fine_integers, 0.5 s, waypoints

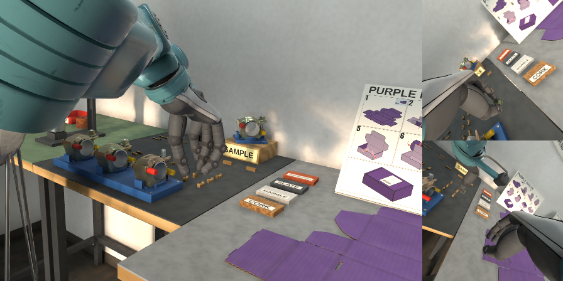R 396 -180 147, 1 0 -100, 98 18 1, 16, tips 15 31 124, 21 62 125, 4 63 125. L 498 14 102, 1 0 -100, -89 -45 -1, 4, tips 15 -33 124, 16 -59 125, 6 -44 66. Base. Camera 181 -684 335, 42 87 -25, 90 -42 6
39636,-17966,14686,20111,24120,101,1634,1482,3125,12425,2147,6225,12545,439,6293,12493,49842,1405,10216,-26739,16409,-98,377,1518,-3288,12392,1566,-5935,12507,647,-4396,6648,0,0,0

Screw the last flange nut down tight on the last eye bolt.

39635,-17941,14716,20108,24111,90,1663,1482,3119,12427,2136,6262,12550,437,6285,12496,43793,8734,12627,-27170,15798,-7,0,1693,-4754,11917,1855,-4514,12022,649,-4397,6303,-3,0,0
